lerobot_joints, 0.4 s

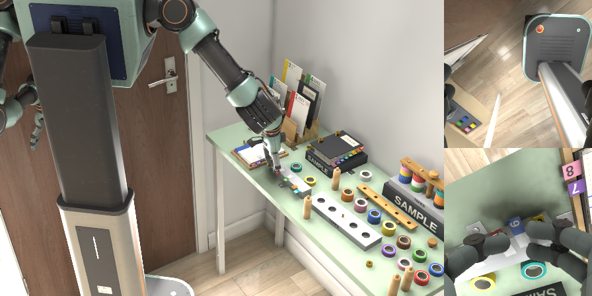R joints -30 44 94 37 -59 -16, 267 -484 46, 7 -7 -99, 93 36 4, 13, tips 0 -16 130, 12 15 130, -12 15 130. L joints -53 1 136 0 -83 90, 139 242 139, -1 1 -100, -2 -100 -1, 126, tips 0 75 145, 12 -74 147, -12 -74 147. Torso joints 911. Base. Camera -1242 -590 1206, 80 15 -58, 17 -98 -2
{"right_j1.pos": -30.0, "right_j2.pos": 43.6, "right_j3.pos": 93.6, "right_j4.pos": 37.1, "right_j5.pos": -59.0, "right_j6.pos": -15.8, "right_grip.pos": 11, "right_thumb_x.pos": 0.0, "right_thumb_y.pos": -15.8, "right_thumb_z.pos": 129.7, "right_index_x.pos": 11.5, "right_index_y.pos": 14.8, "right_index_z.pos": 130.3, "right_middle_x.pos": -11.5, "right_middle_y.pos": 14.7, "right_middle_z.pos": 130.2, "left_j1.pos": -53.1, "left_j2.pos": 1.3, "left_j3.pos": 135.6, "left_j4.pos": 0.3, "left_j5.pos": -82.9, "left_j6.pos": 89.8, "left_grip.pos": 100, "left_thumb_x.pos": 0.0, "left_thumb_y.pos": 75.1, "left_thumb_z.pos": 145.4, "left_index_x.pos": 11.5, "left_index_y.pos": -74.1, "left_index_z.pos": 146.5, "left_middle_x.pos": -11.5, "left_middle_y.pos": -74.1, "left_middle_z.pos": 146.5, "t1.pos": 910.6, "forward.pos": 0.0, "left.pos": 0.0, "turn_left.pos": 0.0}

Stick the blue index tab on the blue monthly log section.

{"right_j1.pos": -29.7, "right_j2.pos": 43.2, "right_j3.pos": 93.0, "right_j4.pos": 36.9, "right_j5.pos": -58.8, "right_j6.pos": -16.3, "right_grip.pos": 11, "right_thumb_x.pos": 0.0, "right_thumb_y.pos": -15.7, "right_thumb_z.pos": 129.7, "right_index_x.pos": 11.5, "right_index_y.pos": 15.2, "right_index_z.pos": 130.4, "right_middle_x.pos": -11.5, "right_middle_y.pos": 15.2, "right_middle_z.pos": 130.4, "left_j1.pos": -53.0, "left_j2.pos": 1.3, "left_j3.pos": 135.6, "left_j4.pos": 0.3, "left_j5.pos": -82.9, "left_j6.pos": 89.8, "left_grip.pos": 100, "left_thumb_x.pos": 0.0, "left_thumb_y.pos": 75.2, "left_thumb_z.pos": 145.4, "left_index_x.pos": 11.5, "left_index_y.pos": -74.1, "left_index_z.pos": 146.5, "left_middle_x.pos": -11.5, "left_middle_y.pos": -74.1, "left_middle_z.pos": 146.5, "t1.pos": 910.6, "forward.pos": 0.0, "left.pos": 0.0, "turn_left.pos": 0.0}
